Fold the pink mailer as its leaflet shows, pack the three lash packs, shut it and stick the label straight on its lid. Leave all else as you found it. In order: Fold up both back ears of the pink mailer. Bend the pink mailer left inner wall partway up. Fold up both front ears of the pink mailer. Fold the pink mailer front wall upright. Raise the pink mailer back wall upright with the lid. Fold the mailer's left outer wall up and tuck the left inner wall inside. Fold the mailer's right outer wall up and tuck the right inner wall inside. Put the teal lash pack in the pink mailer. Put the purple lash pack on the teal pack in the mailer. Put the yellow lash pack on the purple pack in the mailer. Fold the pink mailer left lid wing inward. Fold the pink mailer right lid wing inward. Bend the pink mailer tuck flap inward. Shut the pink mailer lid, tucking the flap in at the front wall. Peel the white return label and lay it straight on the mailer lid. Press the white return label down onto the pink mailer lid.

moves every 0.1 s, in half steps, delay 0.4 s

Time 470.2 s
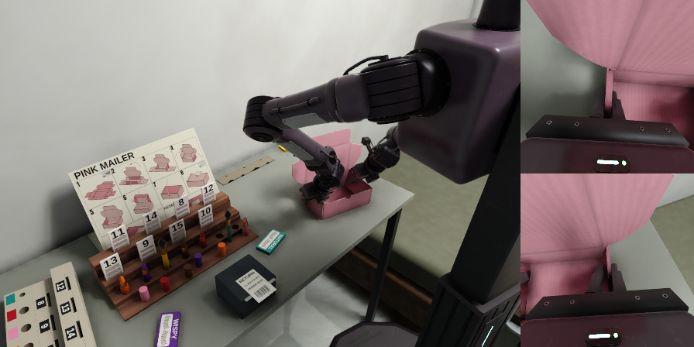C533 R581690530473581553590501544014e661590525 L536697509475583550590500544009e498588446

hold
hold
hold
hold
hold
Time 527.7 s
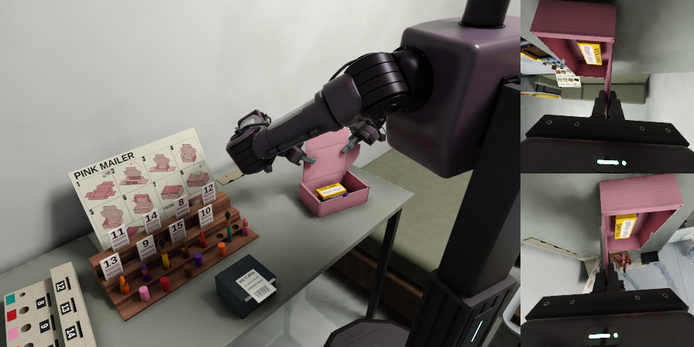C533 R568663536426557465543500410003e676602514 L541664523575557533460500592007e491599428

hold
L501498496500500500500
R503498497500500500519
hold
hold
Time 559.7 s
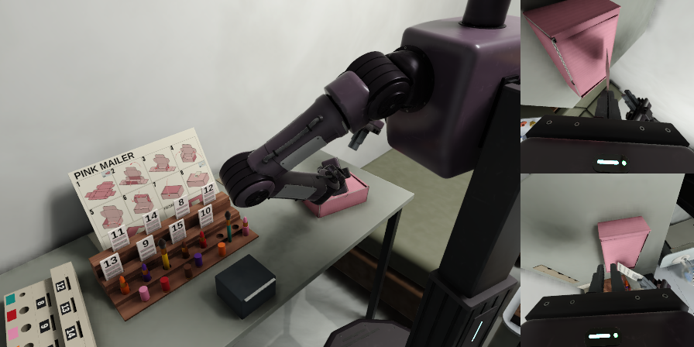C533 R579662540452582468544491411011e669561533 L563667508530546584472421554000e492603402

hold
hold
L500500497
hold
hold
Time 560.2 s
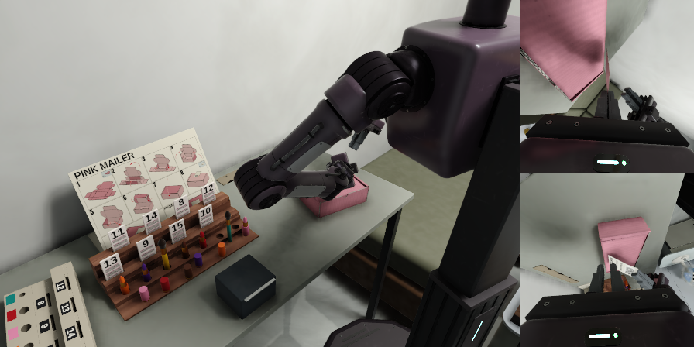C533 R579662540452582468544491411011e669561533 L568667515529544585474418551000e496608407

hold
L498500496
hold
L500498497
hold
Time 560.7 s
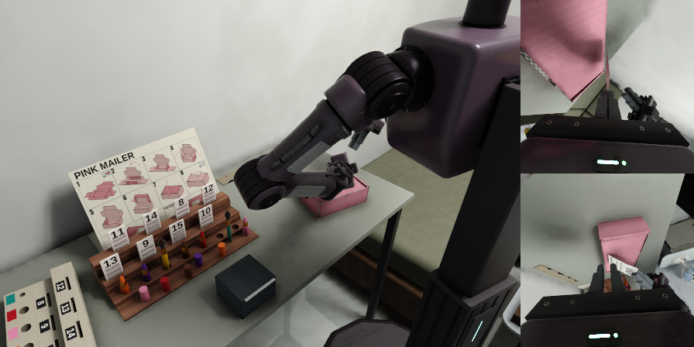C533 R579662540452582468544491411011e669561533 L568667515529544585474418551000e496608407

hold
L498510493
R497502494 L498518487499500501500
R479512475 L498520487
R459524456 L501518493
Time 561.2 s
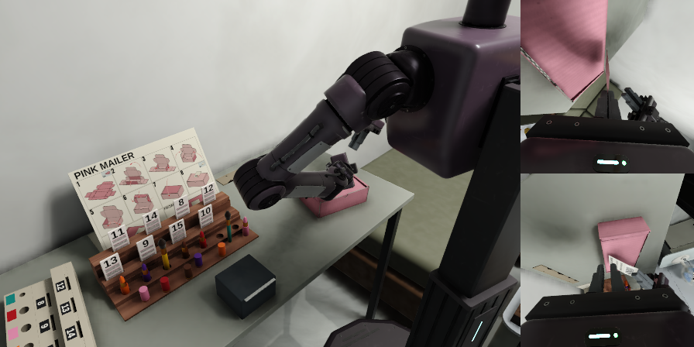C533 R579662540452582468544491411011e669561533 L568667515529544585474418551000e496608407

R452532446e459524505 L503520491e506506508
R449532446e459526503 L504522490
R453532448e458528501 L505524489
R459534450e456530500 L505526489
R473538461 L505522489
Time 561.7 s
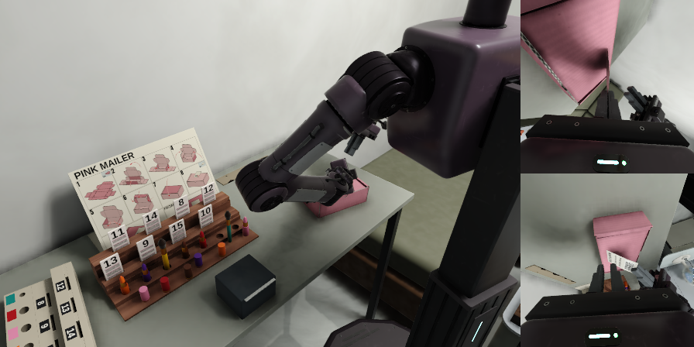C533 R573666534452582468544491411011e666564534 L568672513529545585475418552000e497609406

R489544473 L505518491
R498540484 L504512496
R503534494 L503508497
R503526497
R503520497
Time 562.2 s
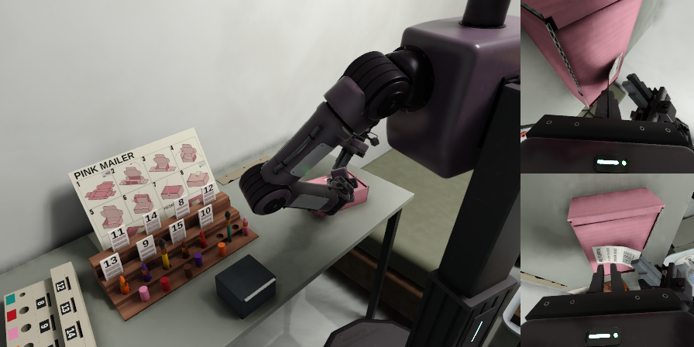C533 R563678522452582468544491411011e655573534 L569679510529544585475418552000e500611407

hold
hold
R501512499 L501500499500500500500
hold
L501500499500500500512
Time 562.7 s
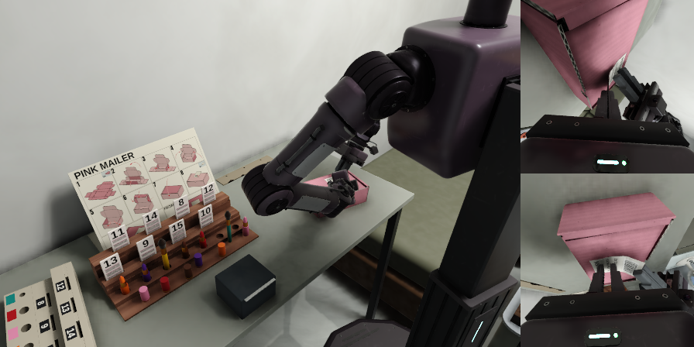C533 R563683521451581468545491411011e653576533 L569680510529544585475418552000e500612407

hold
hold
hold
hold
L500498497
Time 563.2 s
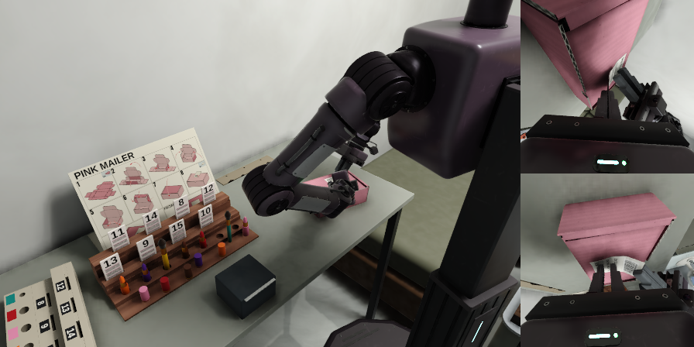C533 R563683521451581468545491411011e653577533 L569680510529544585475418551000e500612407

L498496496
L504490487
L509480476
L506472462
L496466452
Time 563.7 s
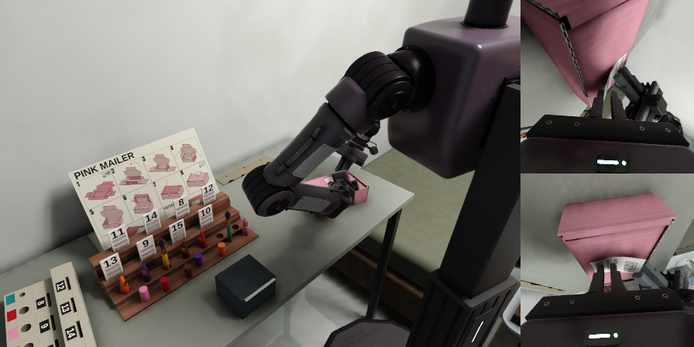C533 R563683521451581468545491411011e653577533 L569680509529544585475418551012e500612407

L484460441
L477456431
L475456430
L475458436
L485474461
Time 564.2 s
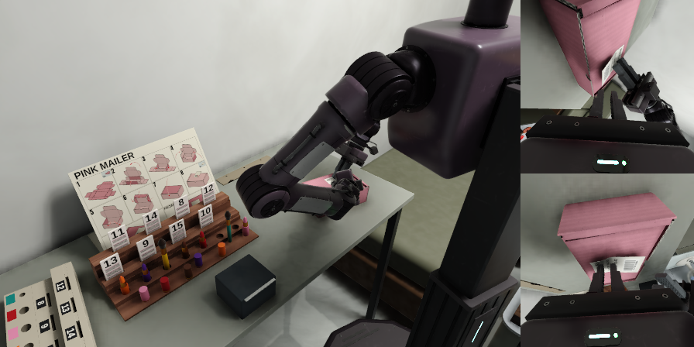C533 R563683521451581468545491411011e653577533 L570673500529545585475418552012e497609402

hold
hold
hold
hold
hold
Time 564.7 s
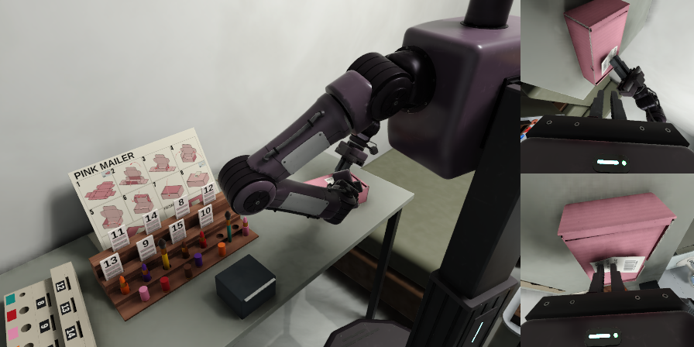C533 R563683521451581468545491411011e653577533 L564664485529545585475418552012e490596390

hold
L500500500
hold
hold
R507486487
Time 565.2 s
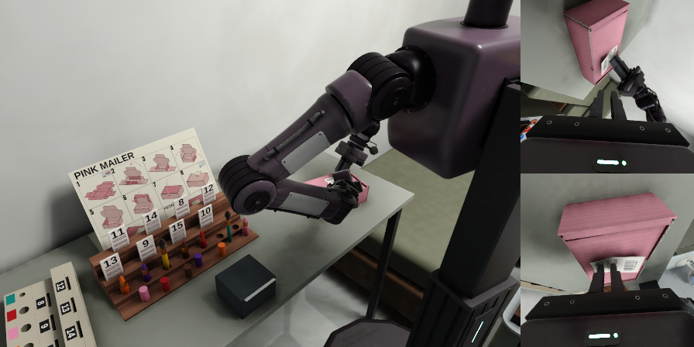C533 R563683521451581468545491411011e653577533 L565664485529544585475418552012e490596390

R511464477
R516466463e527478503
R526490455e521490501
R522514463
R512528478
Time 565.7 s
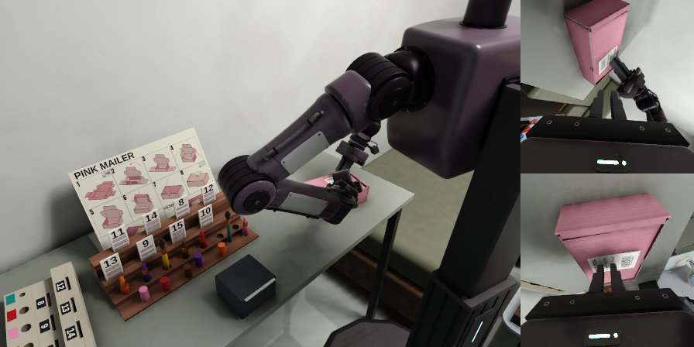C533 R563681519452582468544491411011e654576533 L564665486529545585475418552012e490596390

R505530489
R503524494
R501512499
R501510499
hold
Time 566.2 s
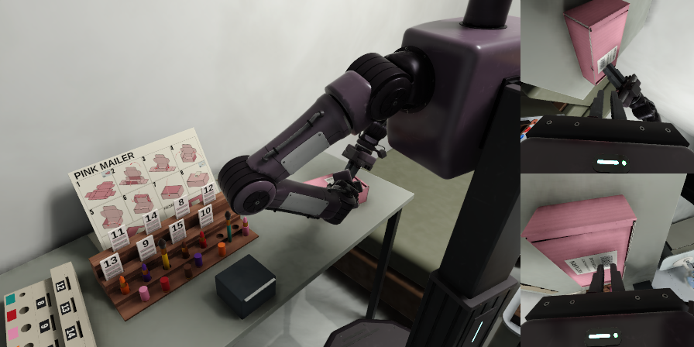C533 R568683511452582468544491411011e658576532 L564664485529545585475418552012e490596390

hold
R506476500 L490492496500500500540
R516444504500500500540 L483484492500500500540
R537432516500500500540e552450503 L481480488500500500540
R567442522500500500540e564450497 L484482485500500500540
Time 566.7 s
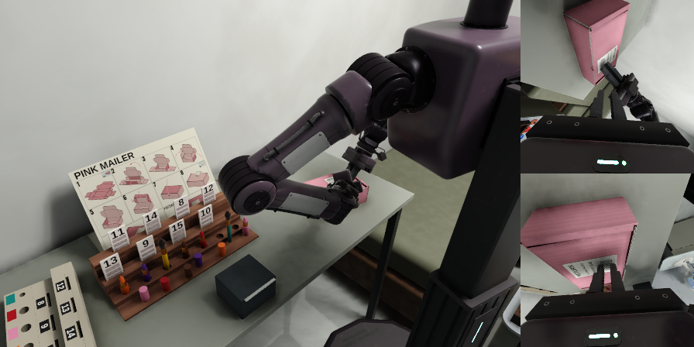C533 R568684511451581468545491411011e658577532 L565664485529544585475418552012e490596390

R586450529500500500540e579454486 L485482486500500500535
R593454536500500500535e584458478 L483484489
R592460537e584474469 L481484491
R580464532e573482467 L483484492
R553476520e543488478 L490488493
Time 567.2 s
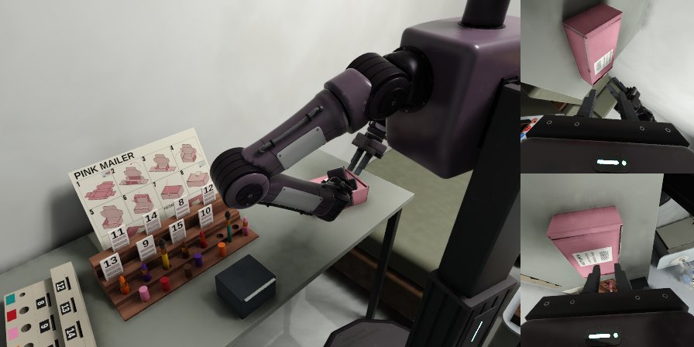C533 R580669516452582468544492411040e674565531 L559660483529545585474418552054e487589387

R523490508e517498491 L496496496
R507498501e503504500
Re497500503
hold
hold
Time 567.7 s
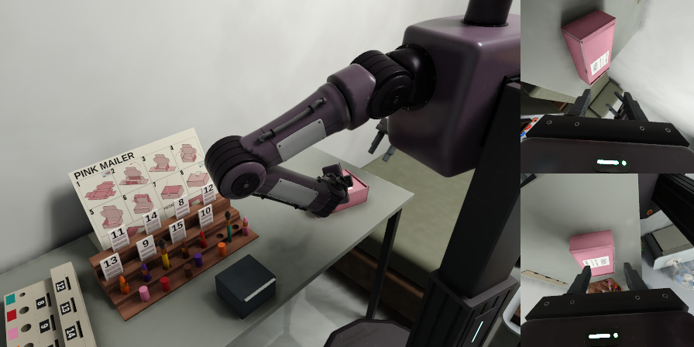C533 R598661523452582468544491411060e690561525 L556657481529545585475418552060e485584385

hold
hold
L501500496
hold
hold
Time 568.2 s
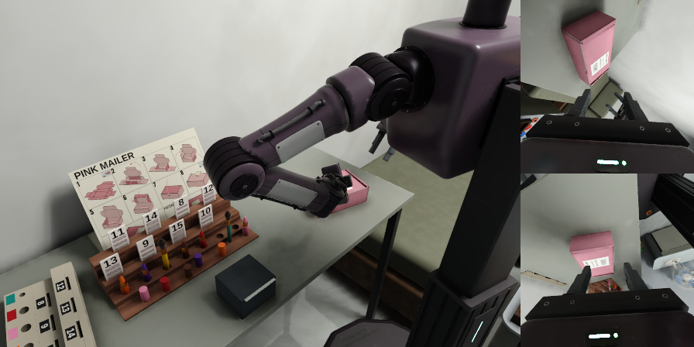C533 R598661524452582468544491411060e690560525 L555657481529545585474418552060e485584385

L501498499
hold
hold
hold
hold
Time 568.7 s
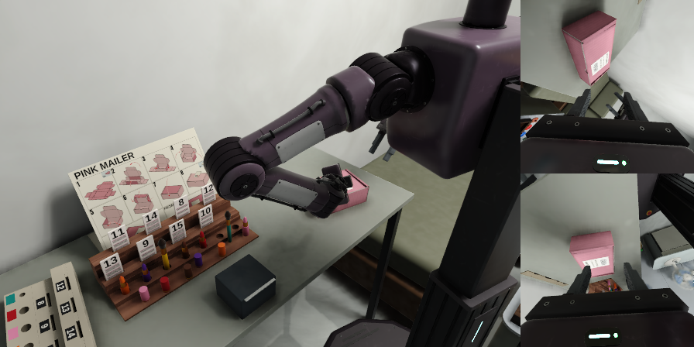C533 R598661524452582468544491411060e690560525 L556657481529545585474418552060e485584385

hold
hold
hold
hold
hold
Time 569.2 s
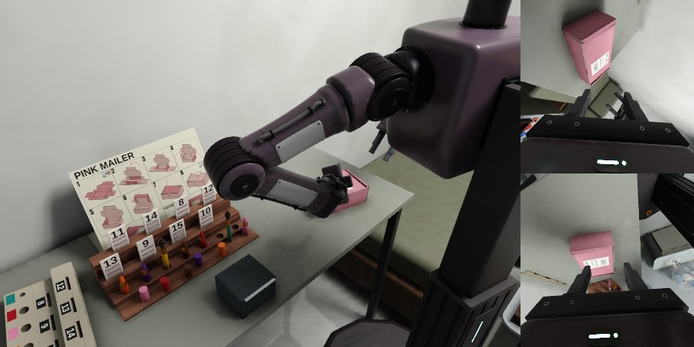C533 R598661524452582468544491411060e690560525 L556657481529545585474418552060e485584385

hold
hold
hold
hold
hold
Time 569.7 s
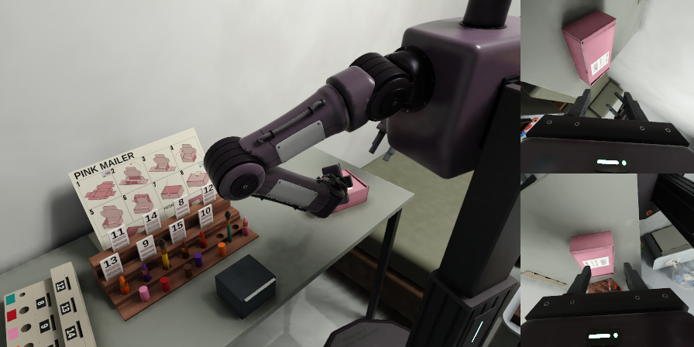C533 R598661524452582468544491411060e690560525 L556657481529545585474418552060e485584385

hold
hold
hold
hold
hold
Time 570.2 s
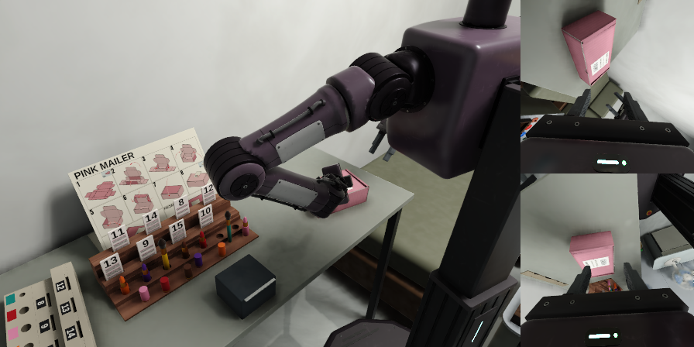C533 R598661524452582468544491411060e690560525 L556657481529545585474418552060e485584385

done
